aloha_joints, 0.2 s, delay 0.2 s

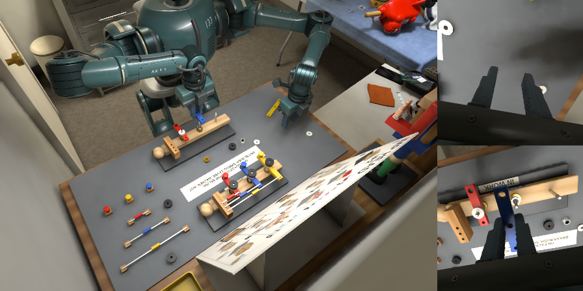R joints 124 38 -106 131 114 -78 87, 304 -112 1017, 0 0 -100, 0 100 0, 15. L joints 92 41 -90 100 -88 91 -121, 470 170 947, 0 0 -100, 0 100 0, 35. Torso joints 366. Base. Camera 857 -430 1699, -48 36 -80, 58 82 2
[1.605, 0.714, -1.573, 1.742, -1.545, 1.585, -2.118, 0.32, 2.156, 0.667, -1.842, 2.279, 1.987, -1.368, 1.511, 0.14, 0.366, 0.000, 0.000, 0.000]

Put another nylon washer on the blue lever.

[1.553, 0.779, -1.590, 1.556, -1.592, 1.541, -2.377, 0.32, 2.156, 0.667, -1.842, 2.279, 1.988, -1.370, 1.511, 0.00, 0.366, 0.000, 0.000, 0.000]
